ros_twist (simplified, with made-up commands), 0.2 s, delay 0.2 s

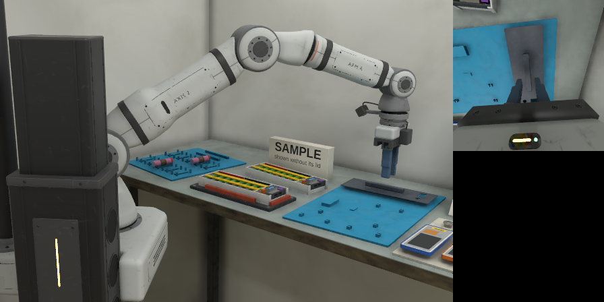R 286 -663 882, 0 0 -100, 83 -55 0, 26. Camera -1035 -352 1257, 97 7 -25, 8 -100 1

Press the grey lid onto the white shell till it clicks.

twist: {linear: {x: 0.002, y: -0.002, z: -0.051}, angular: {x: 0.00, y: 0.00, z: 0.00}}
gripper: {position: 0.026}
